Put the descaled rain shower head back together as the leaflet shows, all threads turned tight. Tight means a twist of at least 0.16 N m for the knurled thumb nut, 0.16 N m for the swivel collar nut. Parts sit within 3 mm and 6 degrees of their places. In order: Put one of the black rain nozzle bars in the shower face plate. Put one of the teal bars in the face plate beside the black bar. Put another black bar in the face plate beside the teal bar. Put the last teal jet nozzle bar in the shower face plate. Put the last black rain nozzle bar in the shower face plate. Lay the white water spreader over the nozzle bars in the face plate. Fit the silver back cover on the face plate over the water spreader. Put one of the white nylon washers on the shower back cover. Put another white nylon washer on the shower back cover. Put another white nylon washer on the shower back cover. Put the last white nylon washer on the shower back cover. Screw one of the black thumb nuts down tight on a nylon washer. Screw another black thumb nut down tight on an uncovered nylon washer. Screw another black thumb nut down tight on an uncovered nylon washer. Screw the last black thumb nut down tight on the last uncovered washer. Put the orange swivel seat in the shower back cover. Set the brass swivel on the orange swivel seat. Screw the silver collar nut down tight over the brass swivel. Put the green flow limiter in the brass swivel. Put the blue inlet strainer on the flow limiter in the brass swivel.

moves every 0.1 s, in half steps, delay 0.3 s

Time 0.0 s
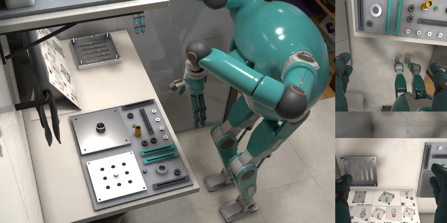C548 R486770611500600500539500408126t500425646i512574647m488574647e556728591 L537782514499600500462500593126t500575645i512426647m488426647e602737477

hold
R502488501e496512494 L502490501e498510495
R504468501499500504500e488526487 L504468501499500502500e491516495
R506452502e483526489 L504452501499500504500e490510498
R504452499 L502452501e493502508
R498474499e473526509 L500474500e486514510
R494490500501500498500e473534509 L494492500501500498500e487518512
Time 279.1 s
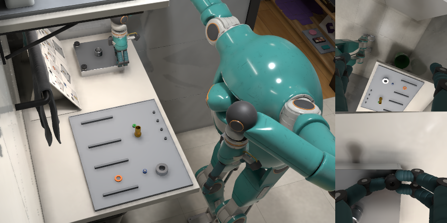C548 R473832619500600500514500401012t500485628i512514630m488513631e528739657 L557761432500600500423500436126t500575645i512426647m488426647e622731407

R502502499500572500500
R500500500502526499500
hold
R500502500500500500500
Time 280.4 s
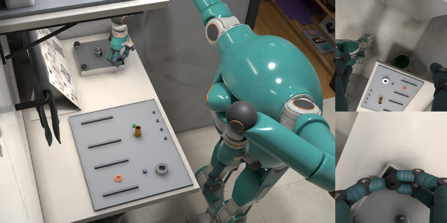C548 R473832619500600500444500417014t500484629i512515630m488514631e528739657 L557761432500600500423500436126t500575645i512426647m488426647e622731407

R498500501499404498500
R497500499500384500500m500502500
R497500499500380500500
R497500499499380498500t500500501
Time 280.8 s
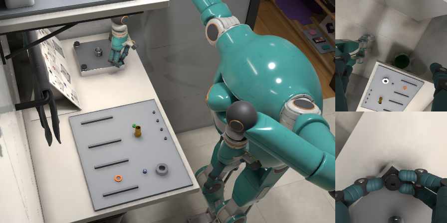C548 R473833620500600500462500408021t500480629i512519630m488518631e528739657 L557761432500600500423500436126t500575645i512426647m488426647e622731407

R497500499499380498500
R499500498498382501500
R499498498498380501500
R500500500500380500500
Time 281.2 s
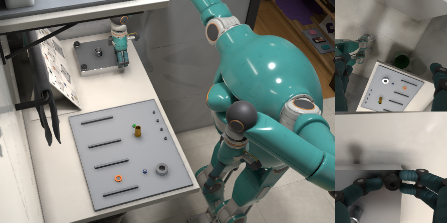C548 R473833619501600500546500411023t500479629i512520630m488520631e527740657 L557761432500600500423500436126t500575645i512426647m488426647e622731407

R499500498500382500500
R501500497500382500500
R501500497500382500500
R500500500500380500500
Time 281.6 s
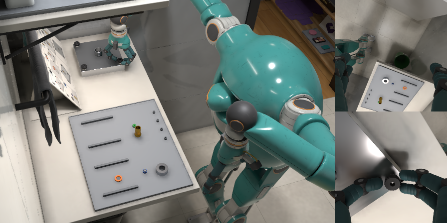C548 R472832619500600500598500479023t500479630i512520630m488520631e527740657 L557761432500600500423500436126t500575645i512426647m488426647e622731407

R500500500499380498500
R502500499499380498500
R501500497500382500500
R502500499500380500500
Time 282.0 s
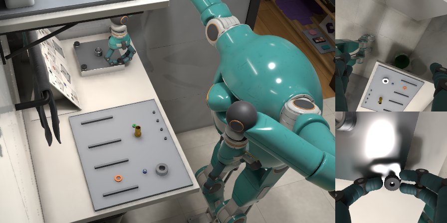C548 R472833619500600500579500561023t500479630i512520630m488520631e527740657 L557761432500600500423500436126t500575645i512426647m488426647e622731407

R503500501500380500500
R503500501500380500500
R503500501499382498500
R503500501499382498500
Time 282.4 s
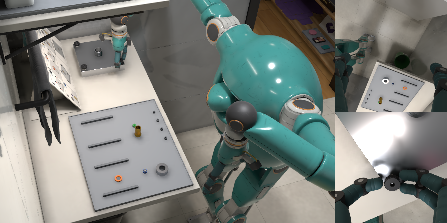C548 R473833619500600500503500600023t500479630i512520630m488520631e527740657 L557761432500600500423500436126t500575645i512426647m488426647e622731407

R501500502499380498500
R501500502500380500500
R500500500500382500500
R501500502500380500500
